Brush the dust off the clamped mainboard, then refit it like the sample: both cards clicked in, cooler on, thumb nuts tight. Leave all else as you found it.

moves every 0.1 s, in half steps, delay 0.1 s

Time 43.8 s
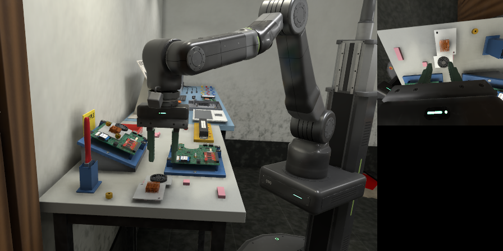C514 R487565409501600500400501504040e563476458

R481526462
R493524487
R498516496
R502508501
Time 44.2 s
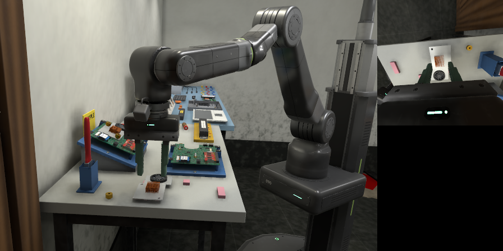C514 R484569401501600500400501504040e558484451

hold
hold
hold
R503518502
R504536501500498500500
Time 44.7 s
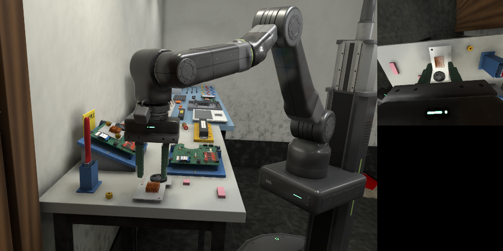C514 R484570401500600500400500504040e558484451

R504536501
R502522501
R502508501
hold
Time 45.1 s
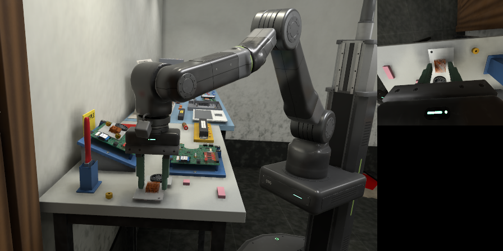C514 R484577401501600500400501503040e557486450

hold
R500498503500500500478
hold
hold
hold
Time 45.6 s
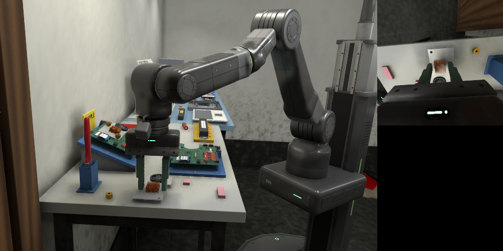C514 R484577402501600500400501503040e557486450

hold
hold
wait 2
R502468504
R506438512
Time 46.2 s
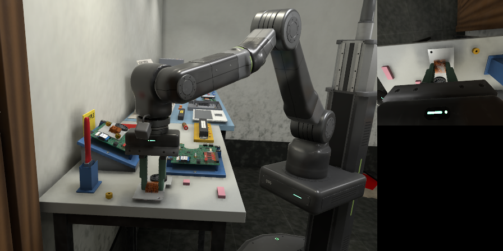C514 R484577402501600500400501503026e557486450

R518430542
R530444575
R541466600
R545488611
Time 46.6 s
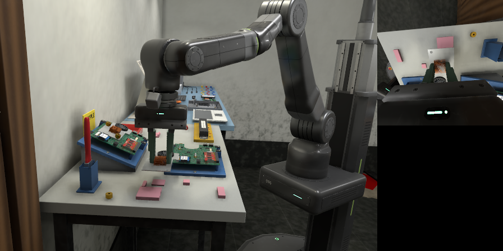C514 R489564413500600499400500503026e562477457

R547498615
R548498617
R548496614
R544498606
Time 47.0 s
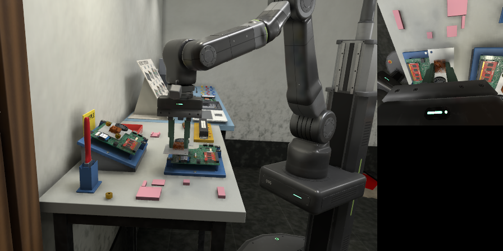C514 R498563438500600499400500503026e572465473

R533510582
R522520553
R511522524
R504516508
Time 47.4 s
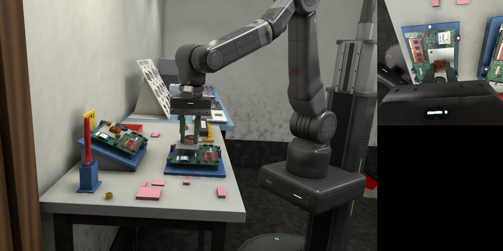C514 R505566453501600500400501503026e579460482

R502508501
hold
hold
R500500500
hold
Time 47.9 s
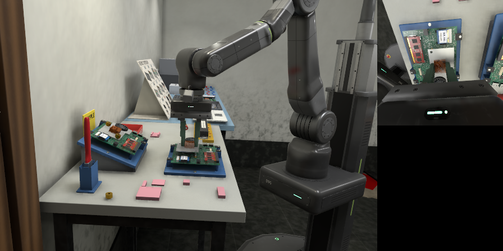C514 R505568454501600500400501503026e578460482

R502504501
R502510501
hold
hold
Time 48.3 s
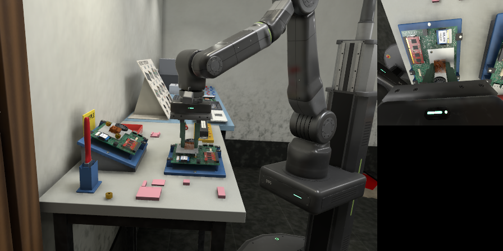C514 R504569454501600500400501503026e577460481

hold
R503502500
R503506500
R502508501
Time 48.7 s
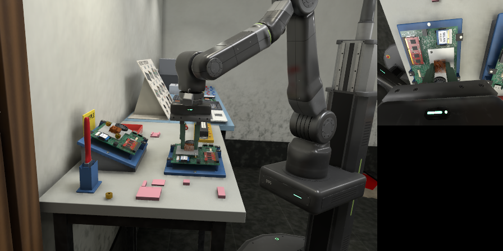C514 R505570453501600500400501503026e577461481

R502506501
hold
hold
R500502500499500502510
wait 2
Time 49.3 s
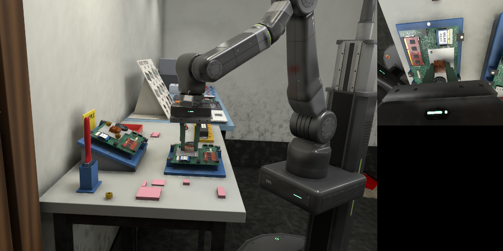C514 R505571453500600500400500503026e576461481

hold
R502498501
hold
hold
hold
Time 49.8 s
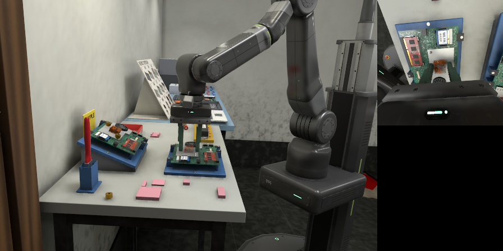C514 R504572453500600499400500503036e576461481

R502472504500498500500
R500450513500490500492
R494458546500466500500
R487482581502440501500
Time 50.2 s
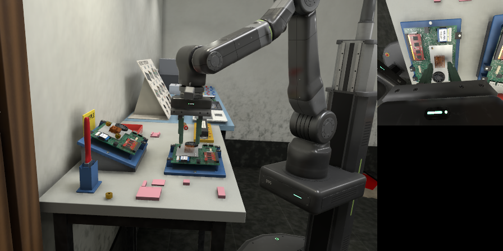C514 R504565456500600499400500496036e579460483

R483496599502424501500
R485504603500420500500
R485506600500424500500
R487506589502430501500
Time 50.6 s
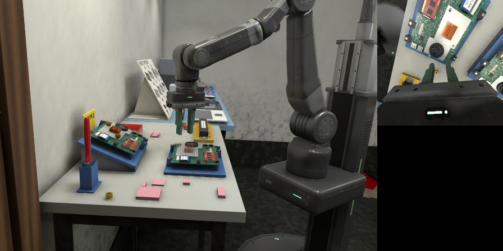C514 R500565477500600499417500444028e579458490

R492518559502452501500
R497530530502474501500
R499526512
R500516503
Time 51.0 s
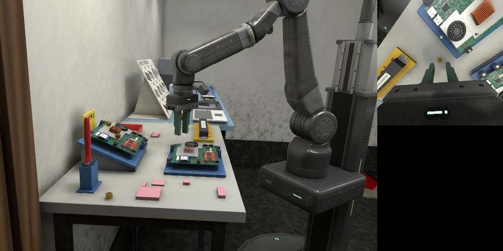C514 R498569488500600500438500422028e576459494

R502506501500500500500
R503502500
hold
hold
hold
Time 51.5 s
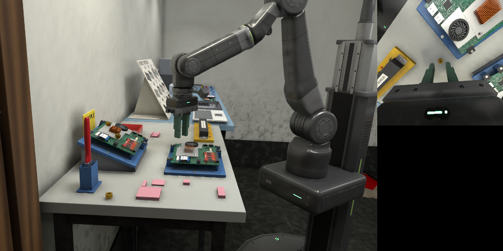C514 R498571488500600500438500421028e574460493

hold
hold
hold
R501498498
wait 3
R503514500
